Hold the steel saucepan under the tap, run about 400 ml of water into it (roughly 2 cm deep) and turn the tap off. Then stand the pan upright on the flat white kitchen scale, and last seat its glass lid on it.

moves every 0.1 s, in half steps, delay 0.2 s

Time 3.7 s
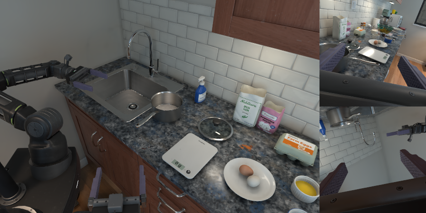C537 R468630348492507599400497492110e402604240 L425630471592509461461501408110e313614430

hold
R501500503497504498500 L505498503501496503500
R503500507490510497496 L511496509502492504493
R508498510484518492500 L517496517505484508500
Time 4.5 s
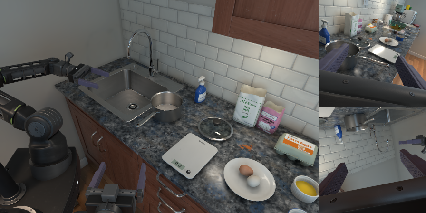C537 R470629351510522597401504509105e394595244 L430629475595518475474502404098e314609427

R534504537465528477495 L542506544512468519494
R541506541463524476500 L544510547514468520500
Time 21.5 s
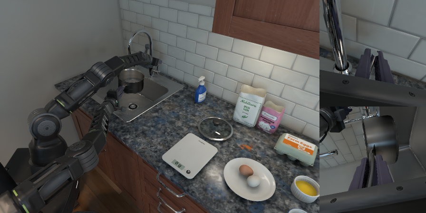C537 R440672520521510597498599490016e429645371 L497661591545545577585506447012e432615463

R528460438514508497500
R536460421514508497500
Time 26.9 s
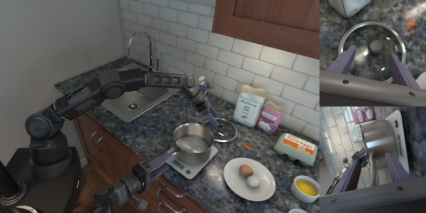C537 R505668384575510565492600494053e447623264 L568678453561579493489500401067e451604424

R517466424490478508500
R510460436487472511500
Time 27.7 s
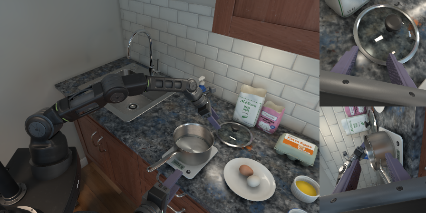C537 R512656356551527582486596478053e419625240 L571682452561579493489500401060e453609424

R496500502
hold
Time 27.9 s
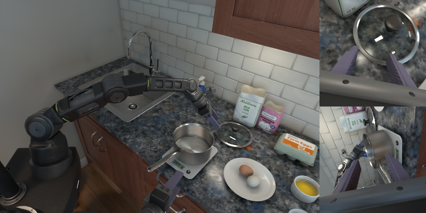C537 R512655354549528583486596476053e418627239 L571682452561579493489500401060e453609424

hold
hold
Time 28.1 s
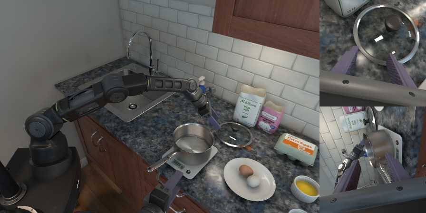C537 R512655355549528583486596476053e418627239 L571682452561579493489500401060e453609424

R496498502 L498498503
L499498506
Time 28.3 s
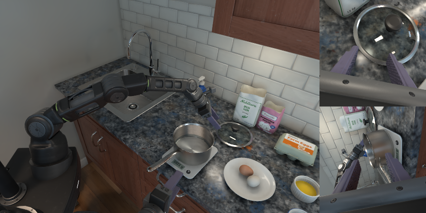C537 R512655355549528583486596476053e418627239 L571682452561579493489500401060e453609424

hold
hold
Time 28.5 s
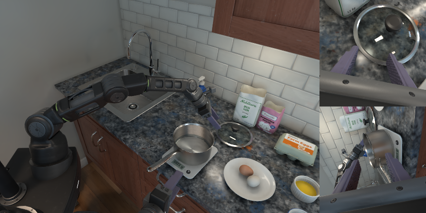C537 R512655355549528583486596476053e418627239 L571681453561579493489500401060e453609424

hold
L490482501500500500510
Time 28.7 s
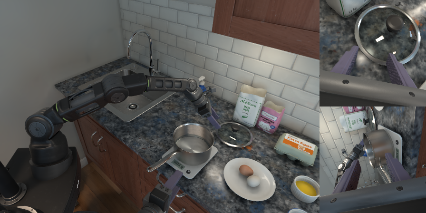C537 R511655355549528583486596476053e418627239 L571682453561579493489500401060e453609425

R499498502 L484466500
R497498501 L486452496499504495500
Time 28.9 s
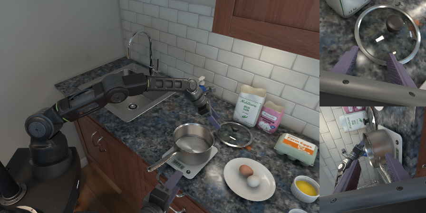C537 R511655355549528583486596476053e418627239 L571682453561579493489500401060e453609425

L496450491497508486500
L516466484495512478500
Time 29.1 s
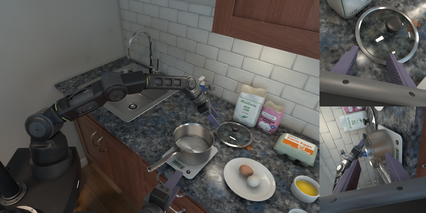C537 R512655355549528583486596476053e419627239 L569678453561579493489500401062e452606424

L535488477494514471500
L543498475493516468500
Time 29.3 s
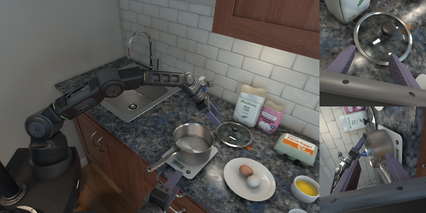C537 R511655355549528583486596476053e419627239 L569673452565576490486499401070e449602425

L543498475493516468500
L542502476494514471500
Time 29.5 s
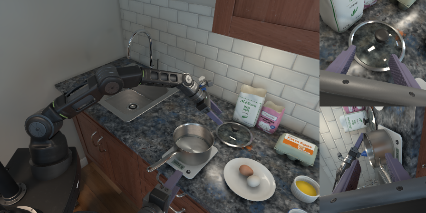C537 R511655355549527583486596476053e418627239 L573671450572568485481499402070e448602429

L540510480496510476500
L535516484495506485500
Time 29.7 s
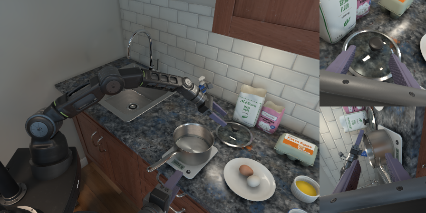C537 R512655355549528583486596476053e419627239 L578671447578559479474499403070e449606433

L531520488498504492490
L527522490
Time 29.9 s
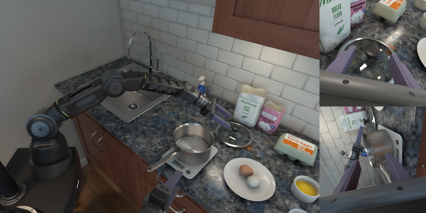C537 R511655355549528583486596476053e418627239 L583673445582552475471500404070e450611436

L526522492
L524520491
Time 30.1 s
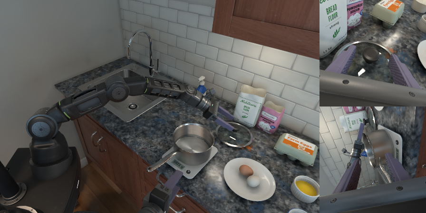C537 R512655355549528583486596476053e419627239 L586675443583549473469500405070e452618436

L519518492
L509510493
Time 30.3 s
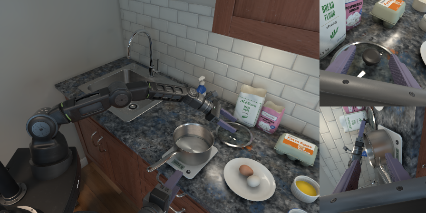C537 R511655355549528583486596476053e419627239 L589678442583549473469500405070e455625434

hold
R497498501 L497496501
